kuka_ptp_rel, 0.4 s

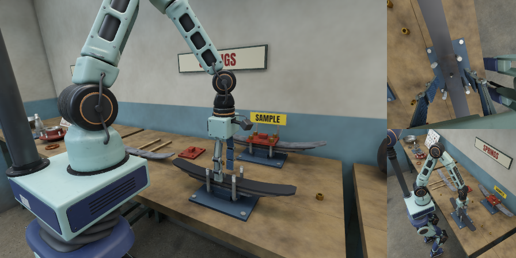R joints 10 25 -33 130 26 31 -152, 309 -223 107, 0 0 -100, -100 0 0, 75. Torso joints 380. Base. Camera -233 -484 431, 79 54 -29, 55 -83 -6

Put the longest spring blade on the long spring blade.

PTP_REL {A1 -11.34, A2 -8.47, A3 -4.49, A4 0.51, A5 -9.43, A6 6.13, A7 14.77}
